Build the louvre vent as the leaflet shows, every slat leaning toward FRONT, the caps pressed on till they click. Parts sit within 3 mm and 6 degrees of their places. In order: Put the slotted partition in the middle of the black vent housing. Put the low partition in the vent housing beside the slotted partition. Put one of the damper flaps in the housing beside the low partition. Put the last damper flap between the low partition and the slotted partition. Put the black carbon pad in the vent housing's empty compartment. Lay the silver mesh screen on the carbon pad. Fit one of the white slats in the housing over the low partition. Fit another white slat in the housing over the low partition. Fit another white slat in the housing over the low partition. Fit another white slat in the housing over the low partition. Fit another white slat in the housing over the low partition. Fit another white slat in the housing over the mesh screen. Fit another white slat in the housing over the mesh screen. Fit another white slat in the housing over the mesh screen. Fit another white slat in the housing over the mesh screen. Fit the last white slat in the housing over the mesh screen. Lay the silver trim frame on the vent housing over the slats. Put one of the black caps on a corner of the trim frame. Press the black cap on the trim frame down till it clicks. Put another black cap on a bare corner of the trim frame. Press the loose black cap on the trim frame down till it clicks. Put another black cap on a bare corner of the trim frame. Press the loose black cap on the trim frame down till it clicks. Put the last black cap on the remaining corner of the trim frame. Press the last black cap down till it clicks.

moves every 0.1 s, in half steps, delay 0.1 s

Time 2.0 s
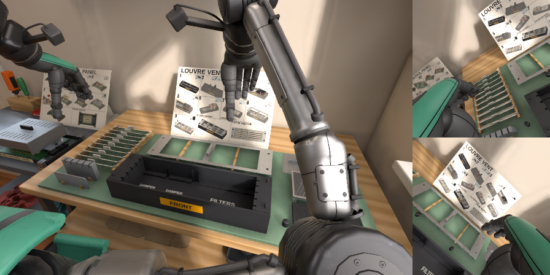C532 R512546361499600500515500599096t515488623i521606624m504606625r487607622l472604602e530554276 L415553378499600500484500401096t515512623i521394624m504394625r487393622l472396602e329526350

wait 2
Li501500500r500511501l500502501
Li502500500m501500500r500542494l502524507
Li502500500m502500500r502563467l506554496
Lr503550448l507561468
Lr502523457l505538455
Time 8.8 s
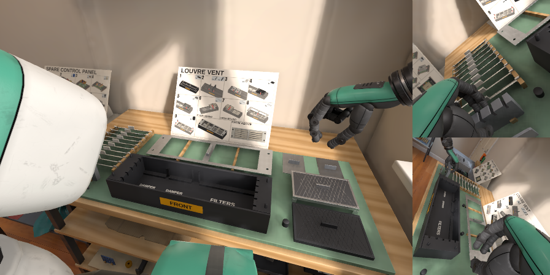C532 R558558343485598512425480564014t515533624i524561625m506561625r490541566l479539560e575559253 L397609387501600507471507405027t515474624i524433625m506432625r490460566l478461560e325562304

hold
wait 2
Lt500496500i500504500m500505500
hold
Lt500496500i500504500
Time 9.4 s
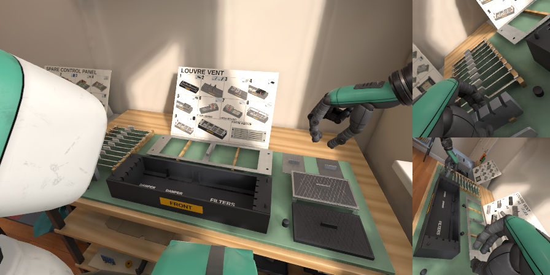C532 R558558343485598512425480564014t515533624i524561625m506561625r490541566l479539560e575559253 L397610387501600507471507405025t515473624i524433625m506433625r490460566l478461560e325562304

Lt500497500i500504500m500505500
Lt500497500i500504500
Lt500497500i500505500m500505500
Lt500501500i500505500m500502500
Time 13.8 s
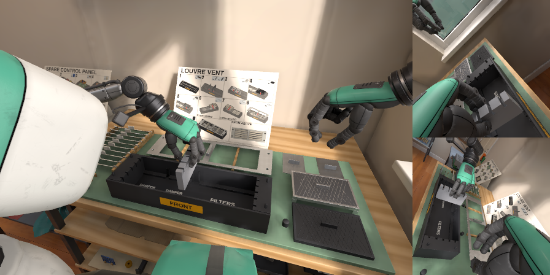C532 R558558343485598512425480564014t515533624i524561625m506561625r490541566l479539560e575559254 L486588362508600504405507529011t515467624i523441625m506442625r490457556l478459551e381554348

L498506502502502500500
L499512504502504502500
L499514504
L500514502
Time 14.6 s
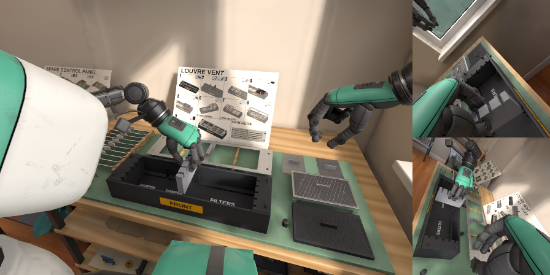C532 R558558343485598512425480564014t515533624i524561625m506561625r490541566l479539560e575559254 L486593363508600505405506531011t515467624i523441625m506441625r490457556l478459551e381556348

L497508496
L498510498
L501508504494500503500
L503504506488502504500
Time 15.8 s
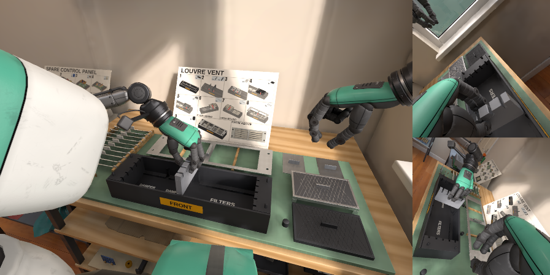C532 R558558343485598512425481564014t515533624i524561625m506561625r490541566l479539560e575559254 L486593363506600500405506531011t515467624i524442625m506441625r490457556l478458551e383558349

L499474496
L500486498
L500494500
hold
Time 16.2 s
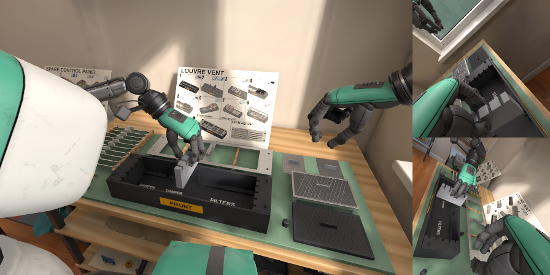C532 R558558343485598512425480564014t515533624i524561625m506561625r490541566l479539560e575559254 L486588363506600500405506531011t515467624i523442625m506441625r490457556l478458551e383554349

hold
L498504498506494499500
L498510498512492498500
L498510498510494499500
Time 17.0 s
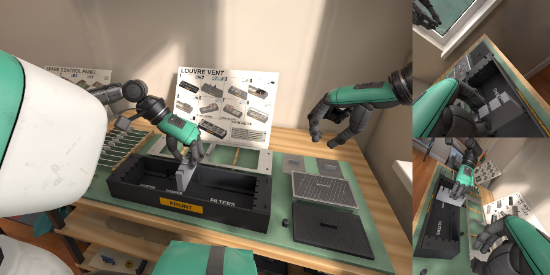C532 R558558343485598512425480564014t515533624i524561625m506561625r490541566l479539560e575559254 L486591363507600506404505528011t515467624i523442625m506441625r490457556l478458551e380554348

L500514498
L500510498
L497508496
L497508496
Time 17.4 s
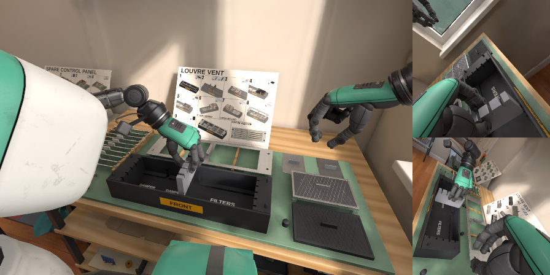C532 R558558343485598512425480564014t515533624i524561625m506561625r490541566l479539560e575559254 L486594363507600506404505528011t515467624i523441625m506441625r490457556l478458551e380556348

L500510498
L503508504494500501500
L503506506490500501500
L501502504492500501500
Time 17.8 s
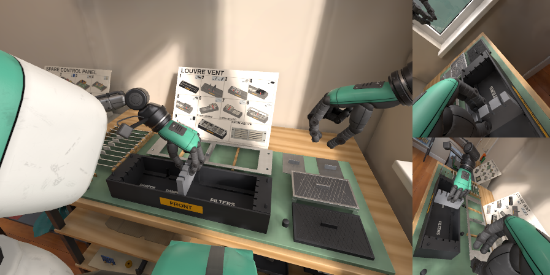C532 R558558343485598512425480564014t515533624i524561625m506561625r490541566l479539560e575559254 L486596363507600504404505528011t515467624i523441625m506441625r490457556l478458551e380557348

hold
L500498500
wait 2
L500500500500502500500
L500500500498504500500
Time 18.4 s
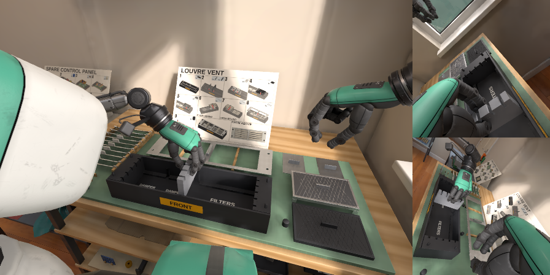C532 R558558343485598512425480564014t515533624i524561625m506561625r490541566l479539560e575559254 L486596363506600501404505527011t515467624i523441625m506441625r490457556l478458551e381558349

L500500502
L500502502498502500500
L500504500
L500506500
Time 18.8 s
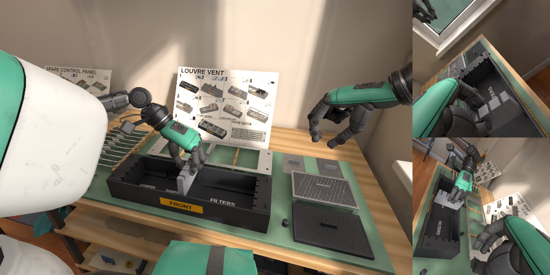C532 R558558343485598512425480564014t515533624i524561625m506561625r490541566l479539560e575559254 L486597364506600500405506529011t515467624i523441625m506441625r490457556l478458551e382559349

L500506500
L500506500
L500506500e500494500
L498506500
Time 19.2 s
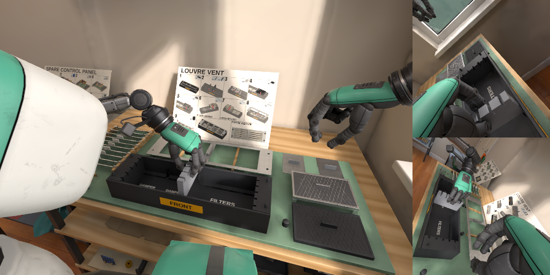C532 R558558343485598512425480564014t515533624i524561625m506561625r490541566l479539560e575559254 L486598364506600500405506530011t515467624i523441625m506441625r490457556l478458551e382560349

L498504500
L500502500
hold
hold
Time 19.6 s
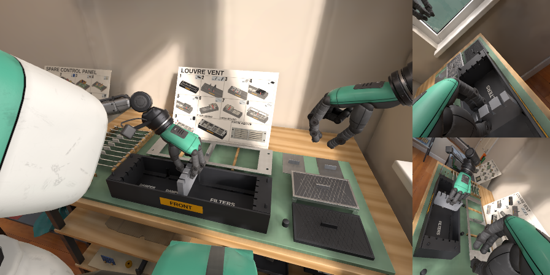C532 R558558343485598512425480564014t515533624i524561625m506561625r490541566l479539560e575559254 L486599364506600500405506530011t515467624i523441625m506441625r490457556l478458551e382559349

L500504500
L500512500
L498522500
L500528500
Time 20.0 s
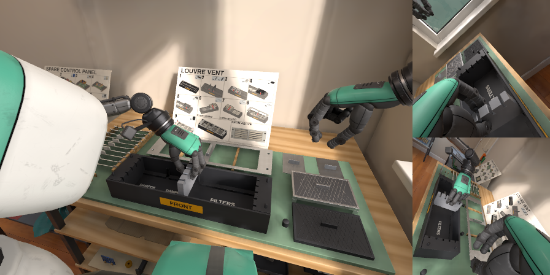C532 R558558343485598512425480564014t515533624i524561625m506561625r490541566l479539560e575559254 L486601364506600500405506530011t515467624i523441625m506441625r490457556l478458551e382560349

L500530500
L500530500
L500524500
L500518500
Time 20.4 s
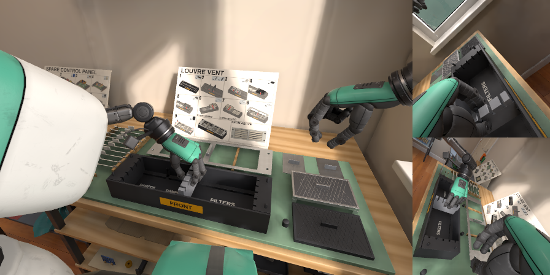C532 R558558343485598512425480564014t515533624i524561625m506561625r490541566l479539560e575559254 L486607363506600500405506530011t515467624i523441625m506441625r490457556l478458551e382563349

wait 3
Lt501484495i499508497m499508496
Lt500495499i500503499m500503499
Lt500501500i500499500m500499500
Lt500501500i500499500
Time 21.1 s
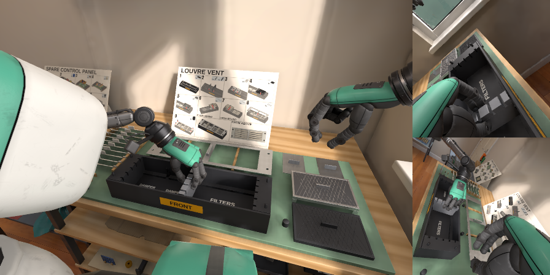C532 R558558343485598512425480564014t515533624i524561625m506561625r490541566l479539560e575559254 L486609363506600500405506530013t515468624i524441625m506441625r490457556l478458551e382564349

Lt500501500i499498500m500498500
Lt500502500i500498500m500498500
Lt500505500i500494500m500493500r500501501l500501501
L500500500t500505500r500503503l500500503
Lt500503500r500502506l500501504
Li500498500l501502505
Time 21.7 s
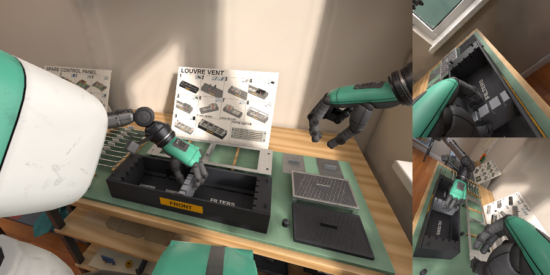C532 R558558343485598512425480564014t515533624i524561625m506561625r490541566l479539560e575559254 L486609364506600500405506530024t515473624i523435625m506434625r490459557l477458552e382564349

L500498500
L500484500r500500502l501500502
L498468498r500500502l501500502
L498448498500496500500e496470499
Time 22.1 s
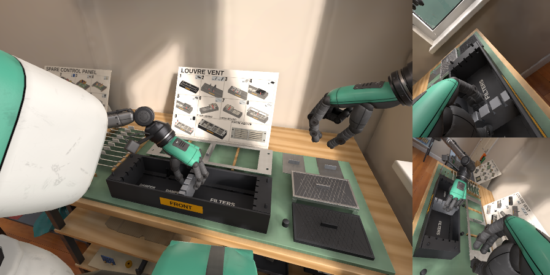C532 R558558343485598512425480564014t515533624i524561625m506561625r490541566l479539560e575559254 L486608364506600500405506530026t515474624i523433625m506433625r490460562l478460557e382564349

L492436499500492500500r500500502e490462498
L470440502502480500500r500500502l500501501
L442456506500468498500
L425474509500464498500
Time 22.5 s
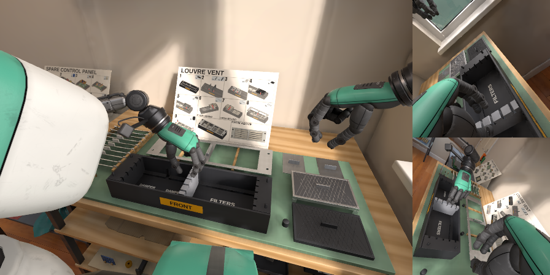C532 R558558343485598512425480564014t515533624i524561625m506561625r490541566l479539560e575559254 L483597364506600501403505522026t515474624i523433625m506433625r490460565l479460559e378557348

L417490510500462498500
L417498510500462500500e415484460
L417500510500464500500
L417498510500464500500
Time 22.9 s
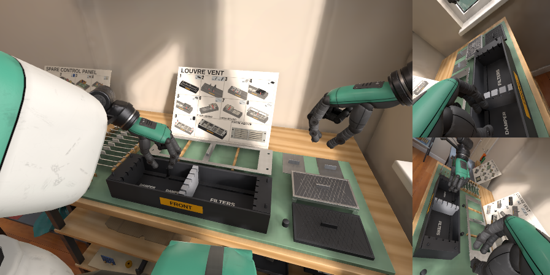C532 R558558343485598512425480564014t515533624i524561625m506561625r490541566l479539560e575559254 L466593366507600503400507494026t515474624i523433625m506433625r490460566l478461559e359554341

L417500510500462498500
L415500511500462498500
L415500511500464500500
L417500510500464500500
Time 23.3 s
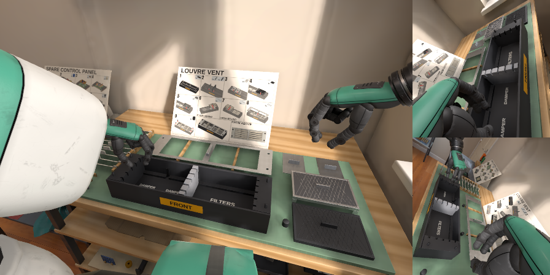C532 R558558343485598512425480564014t515533624i524561625m506561625r490541566l479539560e575559253 L448593369508600505406509467026t515474624i523433625m506433625r490460566l478461559e343554330

L417500510500462500500
L417500510500462500500
L417500510500464500500
L417500510500464500500
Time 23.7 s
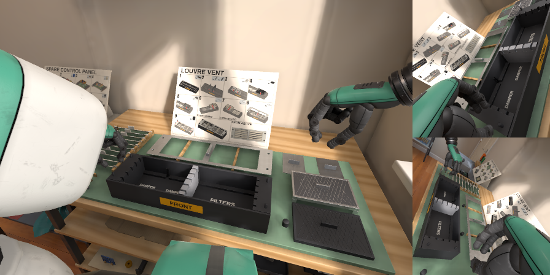C532 R558558343485598512425480564014t515533624i524561625m506561625r490541566l479539560e575559253 L430593371507599507419510442026t515474624i523433625m506433625r490460566l478461559e332556317

L417500510500462500500
L417500510500462498500
L417500510500464498500
L419506510500464500500
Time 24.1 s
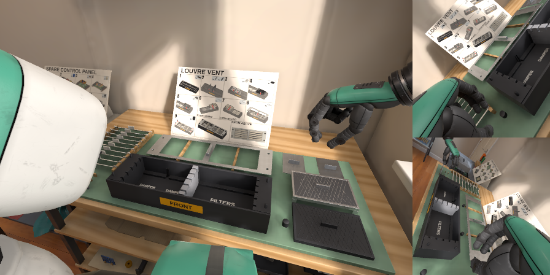C532 R558558343485598512425480564014t515533624i524561625m506561625r490541566l479539560e575559253 L412593374506599509438511422026t515474624i523433625m506433625r490460566l478461559e325559303

L423514509500464500500
L438530507500466500500
L458544504500470500500
L478546503500478500500
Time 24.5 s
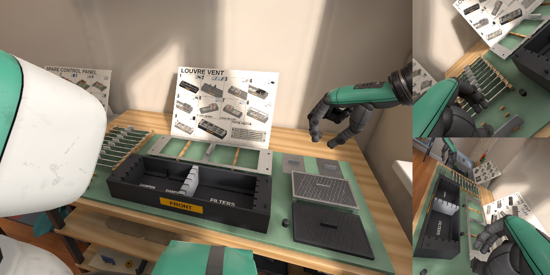C532 R558558343485598512425480564014t515533624i524561625m506561625r490541566l479539560e575559253 L396597376504599511461512409026t515474624i523433625m506433625r490460566l478461559e321561293

L492538501500488500500
L498520500
L500506500
hold
